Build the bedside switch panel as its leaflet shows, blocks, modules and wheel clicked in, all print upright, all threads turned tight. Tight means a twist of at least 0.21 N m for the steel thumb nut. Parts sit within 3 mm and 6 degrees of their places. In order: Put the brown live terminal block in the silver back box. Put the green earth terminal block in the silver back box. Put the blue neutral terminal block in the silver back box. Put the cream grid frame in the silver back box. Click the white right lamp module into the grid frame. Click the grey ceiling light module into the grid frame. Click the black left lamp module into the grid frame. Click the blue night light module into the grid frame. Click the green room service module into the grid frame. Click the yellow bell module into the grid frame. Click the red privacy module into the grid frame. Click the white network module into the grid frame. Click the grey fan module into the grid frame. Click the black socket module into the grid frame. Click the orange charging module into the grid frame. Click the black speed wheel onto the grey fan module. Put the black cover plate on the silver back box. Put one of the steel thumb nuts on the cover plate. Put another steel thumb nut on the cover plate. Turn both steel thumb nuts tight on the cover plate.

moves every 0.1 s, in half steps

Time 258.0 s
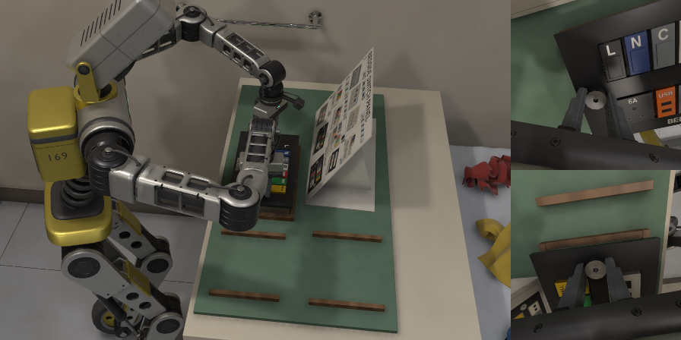C542 R506810566500600500400500501026e493750495 L512810627500600500443500418026e456740669

R499500499500616500500 L499502501500616500500
R499500499499616501500 L499502501500616500500
R497500500499616501500 L499502501500616500500
R497500500500616500500 L499502501500616500500
R497500500500616500500e500502500 L499502501500616500500
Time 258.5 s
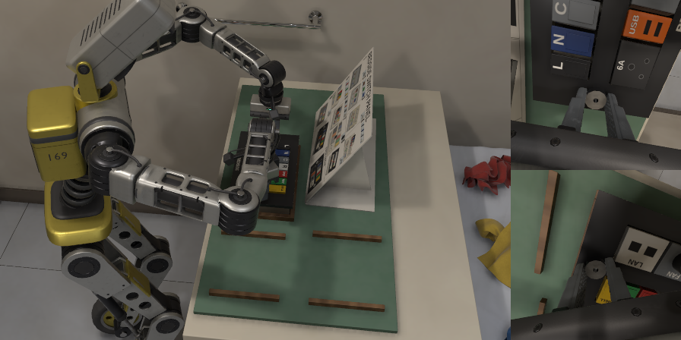C542 R506810566500600500467500594026e493752495 L512810627500600500403500525026e455741670

R497500500499616501500 L499502501500616500500
R497500500499616501500 L500502503500616500500e501498499
R499500501500616500500 L501502501500616500500
R499500501500616500500 L500502500501616499500
R499500501500616500500e500504500 L500502500499616499500
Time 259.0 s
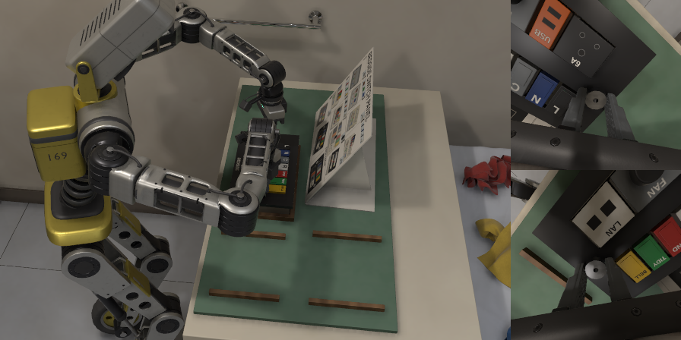C542 R506810566500600500570500572026e493754495 L512810627500600500479500598026e455742670

R499500501500614500500 L500502500500616500500
R499500501500588500500 L500502500500590500500
R499500501500542500500 L500502500500544500500
R499500501500512500500
hold
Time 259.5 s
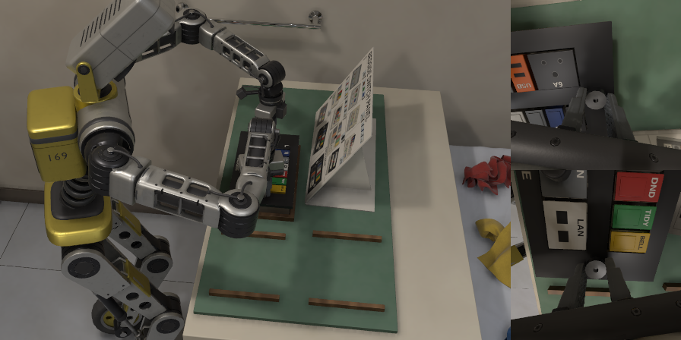C542 R506810566500600500599500517026e493755495 L512810627500600500542500591026e455743670

hold
R499500501500498500511 L500502500500500500512
hold
hold
hold
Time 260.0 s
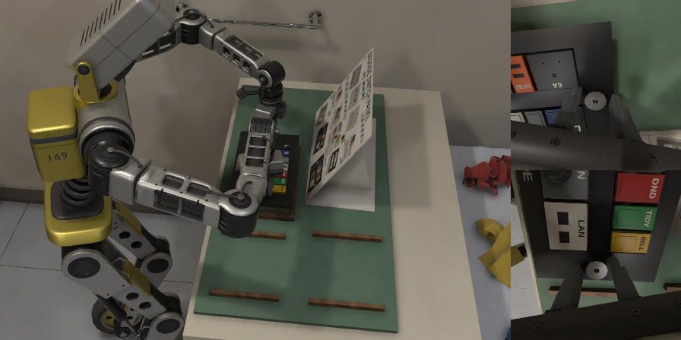C542 R505810566500600499599500517037e493755495 L512810627500600500542500591038e455743670

R501500499500474500500 L500498500500472500500
R501500499500426500500e500490494 L500498500500426500500
R500500500500394500500 L500498500500396500500
R500500500500386500500 L500500500500386500500e503494497
R500500500500384500500 L500500500500384500500
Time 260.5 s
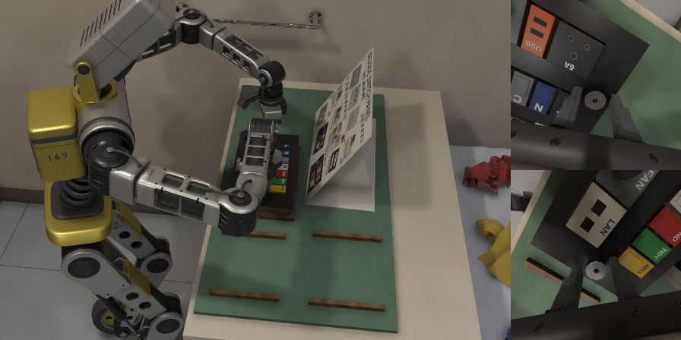C542 R505810566500600500564500576037e493753495 L512810627500600500473500596038e455742670

R500500500500384500500 L500500500500384500500
R500500500499384501500 L500500500500384500500
R500500500499384501500 L500500500500384500500e501494499
R500500500500384500500 L500500500500384500500
R500500500501384501500 L500500500500384500500
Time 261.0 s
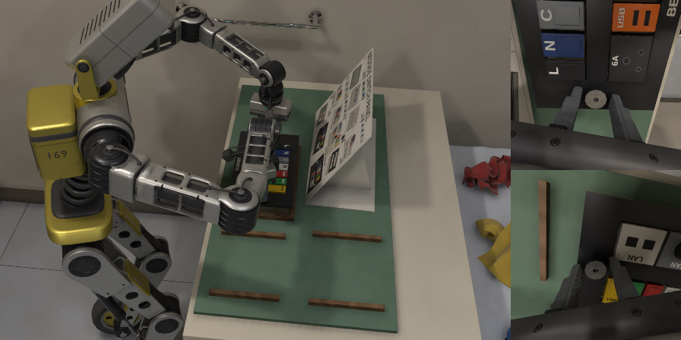C542 R506810566500600500460500592037e493751495 L512810627500600500402500519038e456741670

R500500500500384500500 L500500500500384500500
R500498500500384500500e503490500 L500500500501384499500e500492500
R500498500500384500500 L500500500501384499500
R500500500500384500500 L500498500500384500500
R500500500500384500500 L500498500499384499500
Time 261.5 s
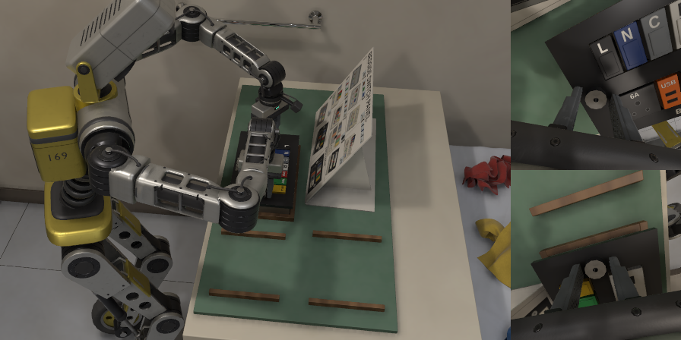C542 R506809566500600500400500505037e493750495 L512810627500600500439500421038e456740669

R500500500500384500500e501492499 L500500500500384500500e503490497
R500500500500386500500 L500500500500384500500
R500500500500386500500 L500498500500384500500
R500500500500384500500 L500500500500384500500
R500500500500384500500e501492504 L500500500500384500500
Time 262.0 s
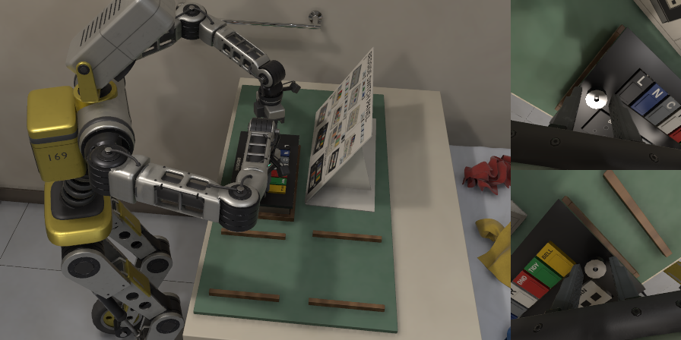C542 R505809566500600500450500413037e493749495 L512810627500600500544500410038e456738669

R500500500500384500500 L501500499500384500500
R500498500500384500500 L500500500500384500500
R500500500500384500500 L500500500500384500500e501488496
R500500500500384500500 L500500500500386500500
R500500500500384500500e500492497 L500500500500386500500
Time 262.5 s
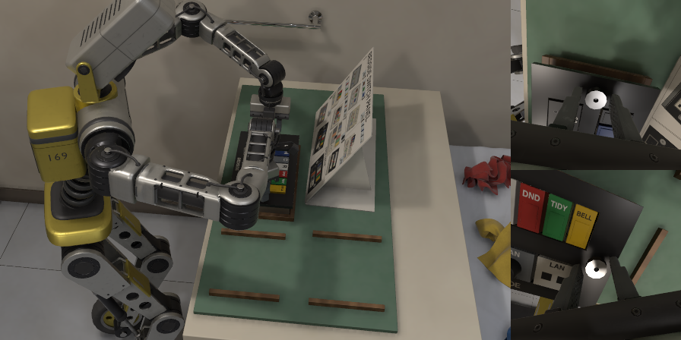C542 R506809566500600500546500411037e493748495 L512810627500600500599500488038e456736668

R500500500500384500500 L500500500500384500500
R500500500500410500500 L500500500500410500500
R500500500500458500500 L500500500500458500500
R500500500500490500500
hold
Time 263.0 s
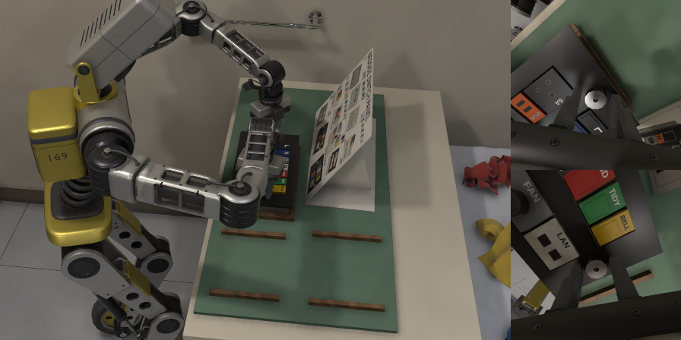C542 R505809566500600500594500466037e493748495 L512810627500600500581500558038e456735668

L500500500500500500500
hold
hold
R500500500500500500485 L500500500500500500484
hold
hold
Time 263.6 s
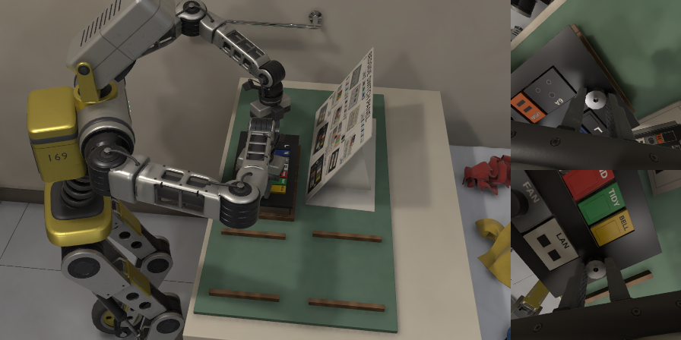C542 R506809566500600500594500466025e493748495 L512810627500600500581500558027e456735668

R499500501500500500496
R500500500500526500496 L500500500500526500493
R500500500500574500500e500500500 L500500500500574500504
R500500500500606500500 L500500500500606500500
R499500501500614500500 L500500500500614500500
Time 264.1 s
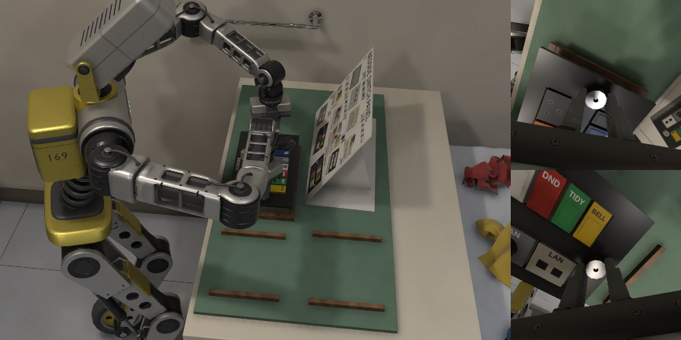C542 R506809566500600499568500426025e493748495 L512810627500600500599500514027e456736668

R499500501500616500500e500502500 L500500500500616500500
R499500501500616500500 L500500500500616500500
R499500499500616500500 L500500500500616500500
R499500499500616500500e499500499 L500500500500616500500e501502499
R499500501500616500500 L500500500500616500500
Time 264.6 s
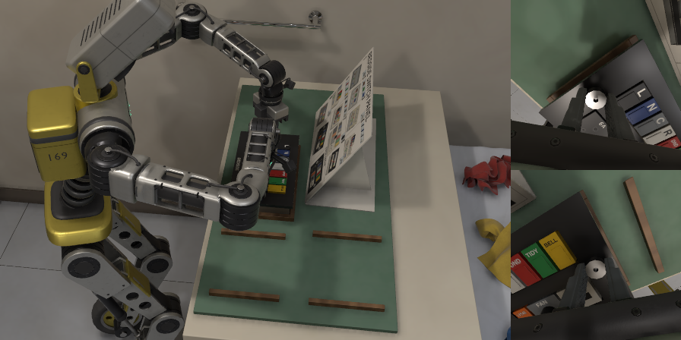C542 R506809566500600500464500407025e493749495 L512810627500600500557500418027e456738669

R499500501499616499500 L499500501500616500500
R499500501499616499500 L499500501500616500500
R499500501500616500500e500502500 L499500501500616500500
R500500500500616500500 L499500501500616500500
R500500500500616500500 L499500501500616500500
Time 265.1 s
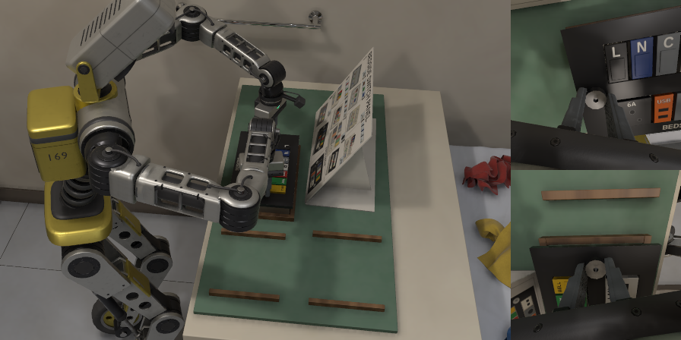C542 R506810566500600500400500501025e493750495 L512810627500600500443500418027e456740669

R500500500500616500500e500500500 L499500501500614500500
R500500500501616499500 L499500501500614500500
R500500500501616499500 L499500501500616500500e500498500
R499500501500616500500 L499500501500616500500
R499500501500616500500 L499500501500616500500
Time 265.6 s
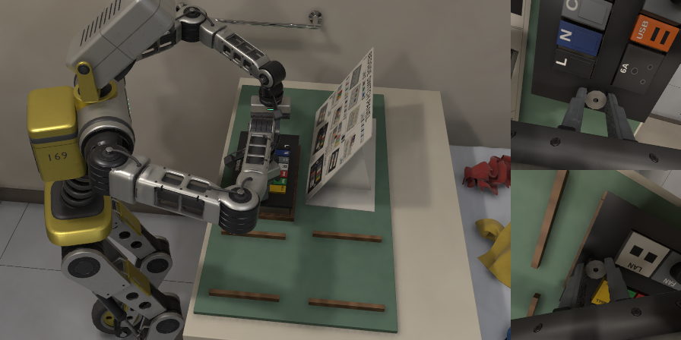C542 R506810566500600500456500590025e493751495 L512810627500600500401500514027e456741669

R499500501500616500500 L499500501500616500500
R500500500500616500500e500502500 L499500501500616500500
R500500500500616500500 L500500500500616500500
R500500500500616500500 L500500500500616500500
R500500500500616500500 L500500500500616500500
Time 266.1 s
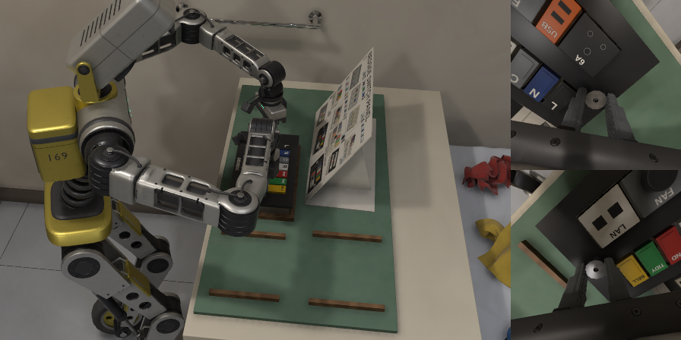C542 R506810566500600500561500579025e493753495 L512810627500600500468500595027e455743670

R499500501500616500500e500502500 L500500500500616500500e499496501
R499500501500616500500 L500500500500616500500
R499500501500588500500 L500500500500590500500
R500500500500542500500 L500500500500542500500
L500500500500510500500
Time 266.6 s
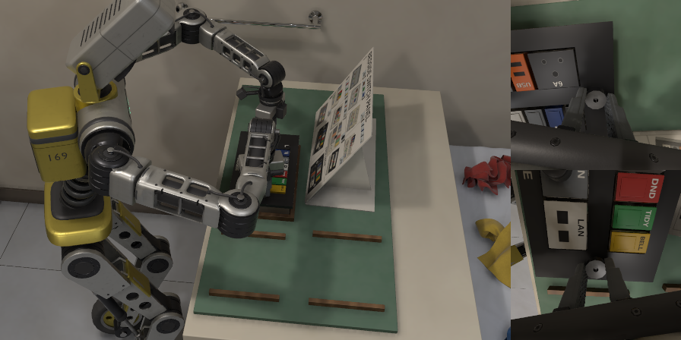C542 R506810566500600500598500518025e492754495 L512810627500600500540500591027e455743670

hold
hold
R500500500500500500513 L500500500500500500511
hold
hold
hold
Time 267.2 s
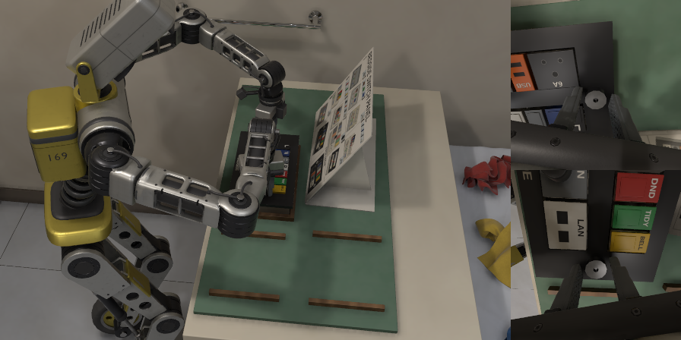C542 R506810566500600500598500517038e492754495 L512810627500600500541500591038e455743670

R500500500500474500500 L500500500500476500500
R500500500500430500500 L500500500500432500500
R500500500500402500500e501490501 L500500500500404500500
R500500500500392500500 L500500500500396500500
R499500499500390500500 L500500500500394500500
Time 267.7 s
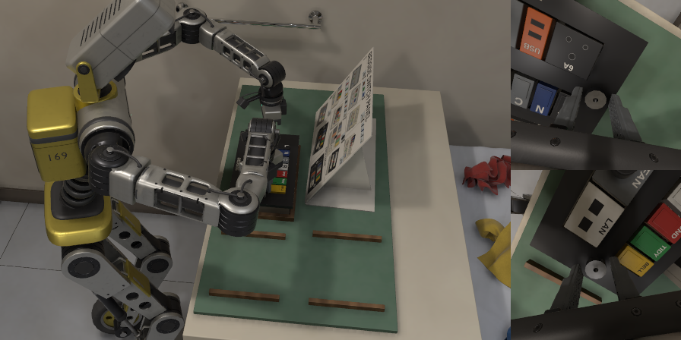C542 R506810566500600500575500567038e493753495 L512810627500600500488500599038e455742670

R499500499500390500500 L500500500500392500500
R500500500500390500500e501492501 L500500500500392500500e500494500
R501500501500392500500 L500500500499394499500
R501498501500392500500 L500498500500394500500
R500500500500390500500e501490501 L499500501500394500500
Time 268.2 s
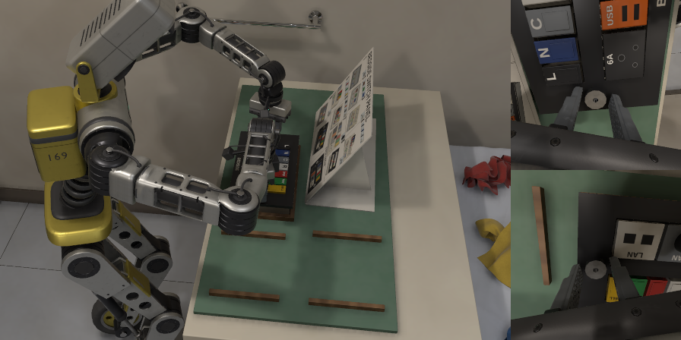C542 R506810566500600500480500598038e493752495 L512810627500600500409500542038e455742670

R500500500500390500500 L500500500500394500500
R499500499500390500500 L500500500500394500500e503492497
R500500500500390500500 L500498500500394500500
R500500500500390500500 L500500500500394500500
R500500500500390500500 L500502500500394500500
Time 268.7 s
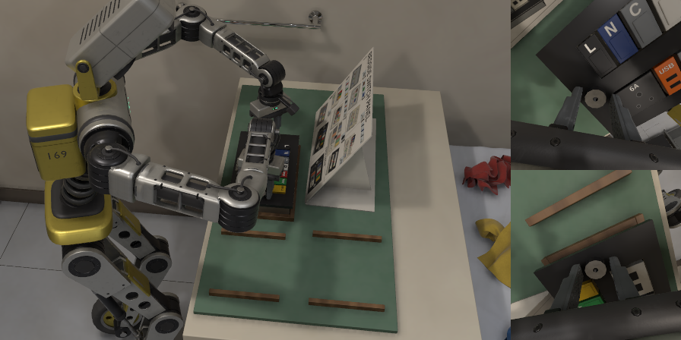C542 R506810566500600500402500521038e493750495 L512810627500600500423500437038e456740670

R500498500500392500500 L500500500500394500500
R500500500500392500500 L500498500500394500500e500488497
R500500500500390500500e501496501 L500500500500392500500
R500498500500390500500 L500500500500418500500
R500498500500390500500 L500498500500462500500
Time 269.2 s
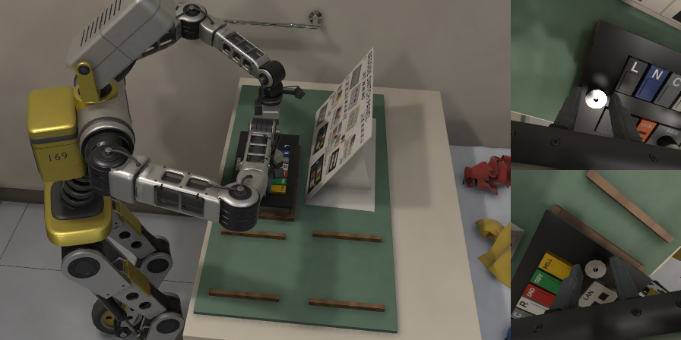C542 R506809566500600500426500433038e493749495 L512810627500600500501500400038e456738669

R500502500500416500500
R500500500500460500500
R500500500
hold
hold
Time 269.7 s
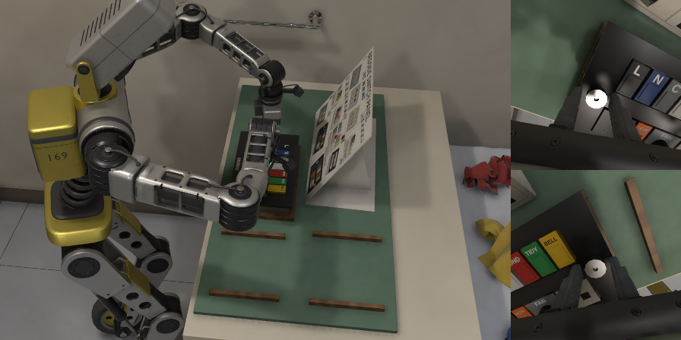C542 R505809566499600500466500406038e493749495 L512810627500600500510500401038e456738669

R500500500500500500462 L500500500500500500462
hold
hold
hold
R500500500500524500500e500492497 L500500500500526500500
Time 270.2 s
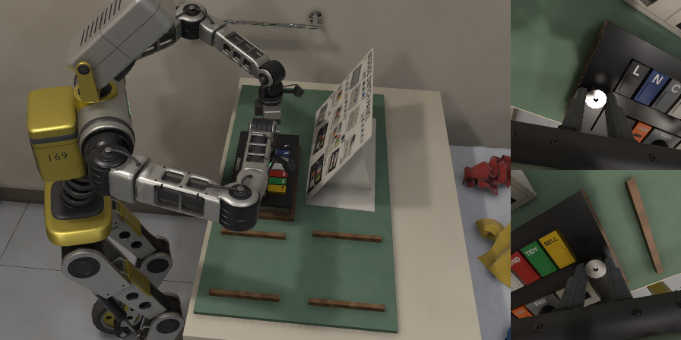C542 R506810566499600500464500407026e493749495 L512810627500600500507500400026e456738669

R500500500500568500500 L500500500500570500500
R500500500499598499500 L500500500501602499500
R500500500499604499500 L500500500501612499500
R500500500500606500500 L500500500500612500500
R499500499500606500500e500498500 L500500500500612500500
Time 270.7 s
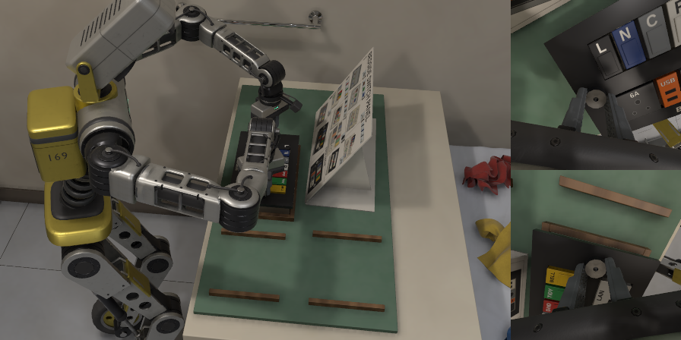C542 R506810566500600500404500473026e493750495 L512810627500600500422500438026e455740670

R499500499500606500500 L500500500500614500500
R499500499500606500500 L500500500500614500500
R499500499500606500500 L500500500500614500500
R499500499500606500500 L500500500500614500500
R499500499500606500500e500500500 L500500500500612500500e500498500
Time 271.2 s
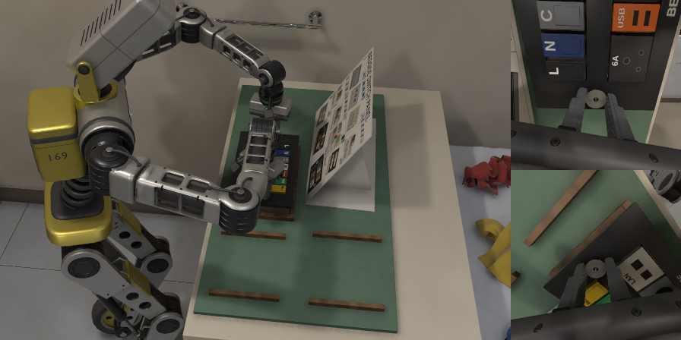C542 R506810566500600500426500567026e493751495 L512810627500600500408500540026e455742670

R499500499499606499500 L500500500500612500500
R499500499499606499500 L500500500501588499500
R497500500500606500500 L499500499500542500500
R497500500500582500500 L499500499500512500500
R497500500500540500500
